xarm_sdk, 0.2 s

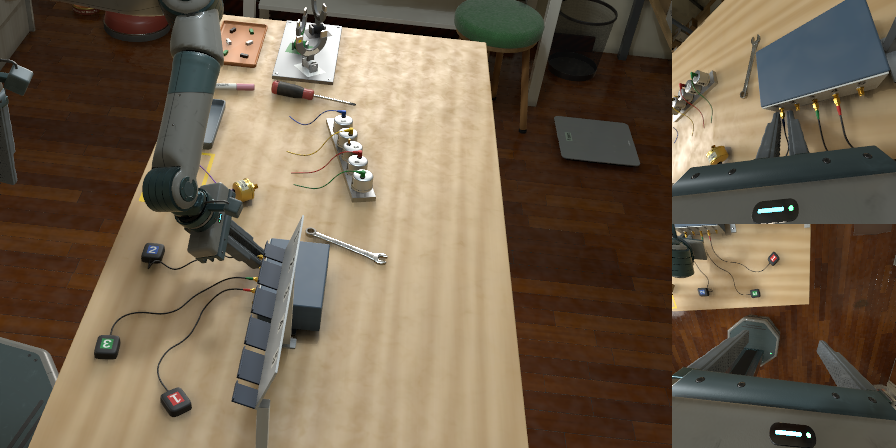R 446 -275 390, 0 0 -100, 0 -100 0, 128. L 681 142 33, 42 45 -79, 18 -89 -41, 12. Camera 1086 -1056 1136, -17 76 -63, 96 27 8
right.set_servo_cartesian([445.7, -274.7, 389.5, -180.0, 0.1, 0.0])
right.set_gripper_position(850)
left.set_servo_cartesian([680.7, 141.9, 32.9, -152.6, -27.0, -2.1])
left.set_gripper_position(81)

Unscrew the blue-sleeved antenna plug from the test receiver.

right.set_servo_cartesian([445.7, -273.8, 389.6, -179.9, 0.1, -0.1])
left.set_servo_cartesian([680.3, 142.4, 33.5, -150.4, -26.5, -3.0])
left.set_gripper_position(10)
